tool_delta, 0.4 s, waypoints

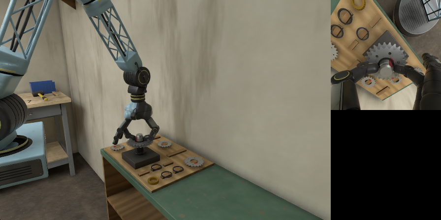R -117 398 923, 0 100 2, -99 -1 16, 34, tips 0 -29 157, 30 102 173, 0 28 159, -30 102 173. Camera 505, 0 28 96, 100 2 0

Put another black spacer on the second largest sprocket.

R500500499500500500502t500499500i500500500m500501500r500499500
